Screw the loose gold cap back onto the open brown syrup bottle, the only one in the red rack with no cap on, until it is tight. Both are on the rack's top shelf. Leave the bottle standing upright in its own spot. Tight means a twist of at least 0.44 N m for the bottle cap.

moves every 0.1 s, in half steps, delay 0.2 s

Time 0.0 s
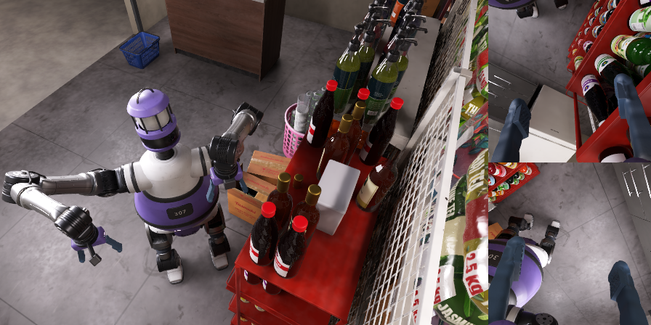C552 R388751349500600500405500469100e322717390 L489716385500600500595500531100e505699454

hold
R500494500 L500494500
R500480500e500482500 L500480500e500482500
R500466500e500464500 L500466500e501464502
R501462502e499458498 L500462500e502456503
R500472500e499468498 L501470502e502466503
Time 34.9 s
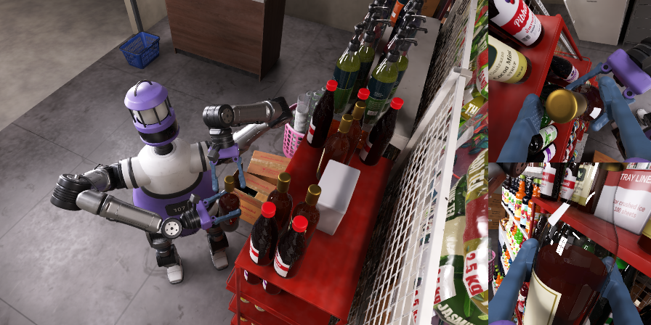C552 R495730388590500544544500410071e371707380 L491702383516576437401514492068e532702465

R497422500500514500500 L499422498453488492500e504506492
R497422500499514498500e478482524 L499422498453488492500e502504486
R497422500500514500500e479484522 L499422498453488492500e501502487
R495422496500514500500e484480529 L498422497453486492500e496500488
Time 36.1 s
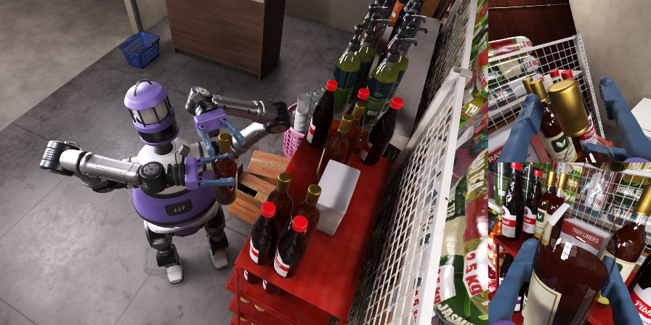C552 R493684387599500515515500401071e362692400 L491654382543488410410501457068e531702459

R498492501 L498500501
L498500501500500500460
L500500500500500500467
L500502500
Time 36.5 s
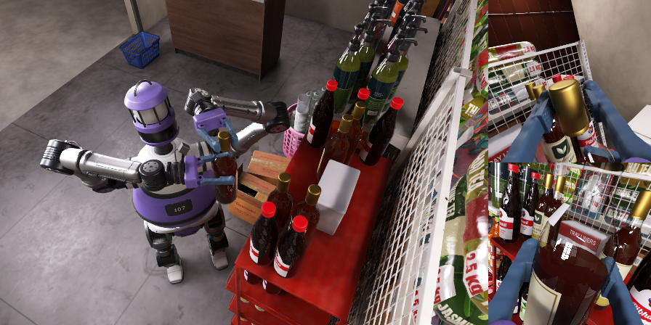C552 R493683387599500514514500401071e362692401 L491653382544485411410500456032e530702459

hold
hold
hold
hold
R498498501500500500528
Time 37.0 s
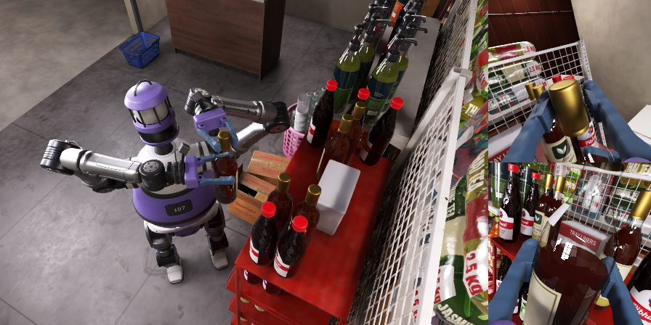C552 R494683387599500514514500401071e362692401 L491653382543485411410500456032e530702458

hold
hold
hold
hold
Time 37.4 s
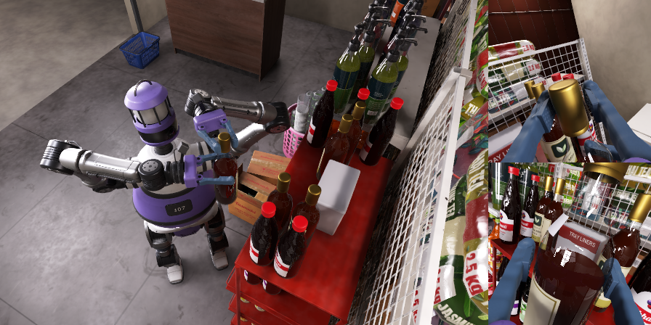C552 R493682387599499514514500401090e362692401 L491654382544486411410500456032e530702458

hold
R493504500
R482504498e481506487
R460504496e461508484 L505490506500498500500
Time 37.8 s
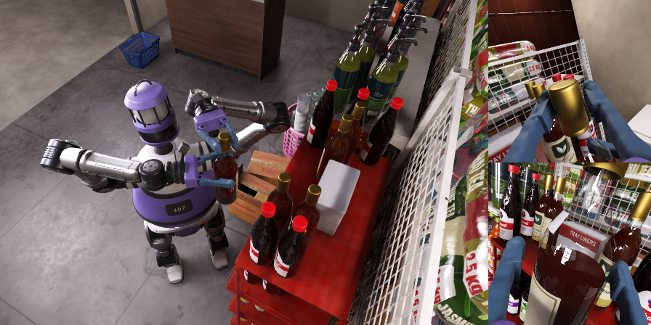C552 R493683387599500514514500401099e362692402 L491654382544485411410500456032e531702458

R440504492e441506490 L517484510500496500500
R424504491e430506499 L537472520500490500500
R419506490e423512496 L559458534500484500500e508506501
R418506492e423518496 L576446541500482500500e510508503
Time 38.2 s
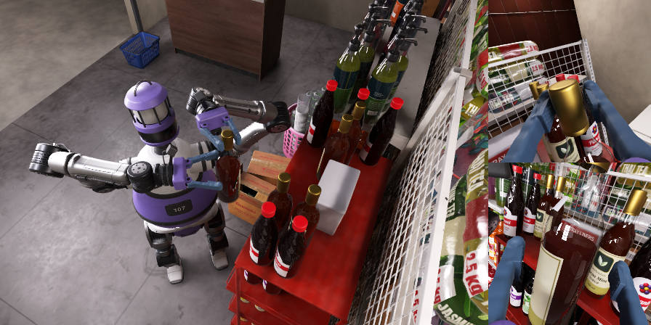C552 R483684385599500514514500401099e354693399 L494652383546485412411500454032e531702459

R423504492e429516504 L584444541500480500500
R435504492e444512511 L586442541497478500500
R455504496e463510507 L585444535500480500500
R473502497e478510501 L586444520500484500500
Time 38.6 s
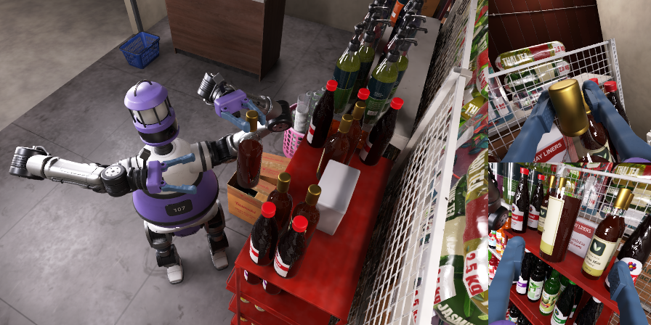C552 R466685383599499514514500401099e337697399 L512641392558485420419500441032e533703461

Re492504499 L588446498499488498500
L588446486497492500500
L589448480497494500500
L586452480496492498500
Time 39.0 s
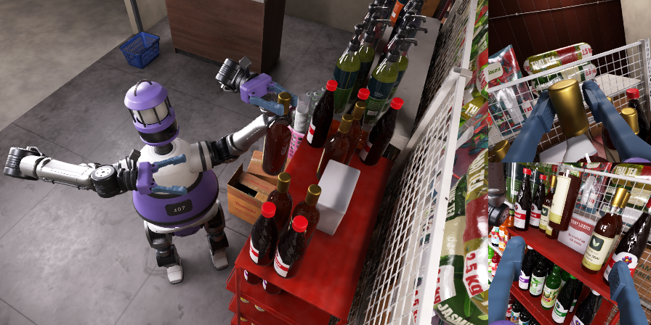C552 R461685382599500514514500401099e331699399 L531629394567485427426500433032e532702464

L582458483496492498500
L575466485497494500500
L568472488499494498500
L564478493498494497500
